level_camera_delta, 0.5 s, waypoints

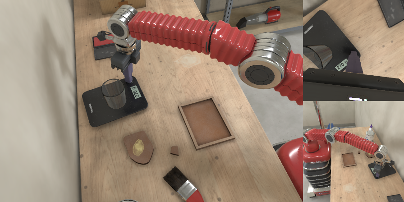R -144 735 637, -10 99 5, 45 0 89, 0. Camera 1627, -6 81 58, 100 7 0

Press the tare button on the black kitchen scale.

R507471489500499500540
